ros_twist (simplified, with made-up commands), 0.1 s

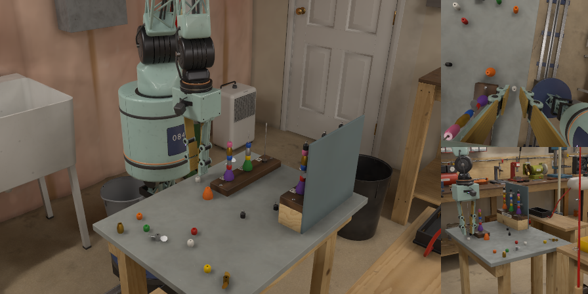R 471 -228 58, 0 0 -100, -100 0 0, 30. Camera 1332 -1043 682, -62 66 -43, 73 69 1

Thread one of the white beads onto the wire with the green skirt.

twist: {linear: {x: 0.000, y: 0.000, z: -0.093}, angular: {x: 0.00, y: 0.00, z: 0.00}}
gripper: {position: 0.030}
